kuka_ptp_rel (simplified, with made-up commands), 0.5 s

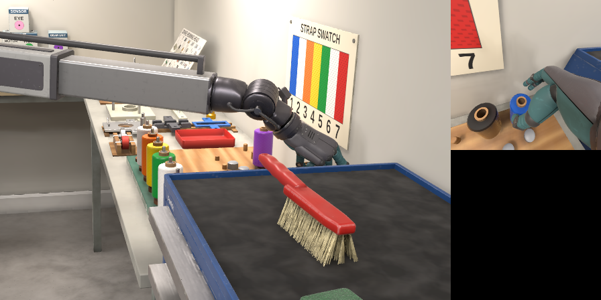R joints 24 87 300 18 -43 17, 919 -301 136, 32 38 -87, 77 -64 0, 68, tips 15 6 122, 24 89 123, 7 89 123, -8 31 78, -18 32 70. Torso joints 607. Base. Camera 332 -1589 589, 26 92 -28, 96 -26 4

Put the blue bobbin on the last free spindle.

PTP_REL {A1 -0.16, A2 -2.01, A3 2.1, A4 0.55, A5 1.96, A6 -0.73}
GRIP(56.6)
SET_thumb({thumb_x 0.0, thumb_y 5.7, thumb_z 0.7})
SET_index({index_x 0.0, index_y -7.4, index_z 0.0})
SET_middle({middle_x 0.0, middle_y -5.2, middle_z 0.0})
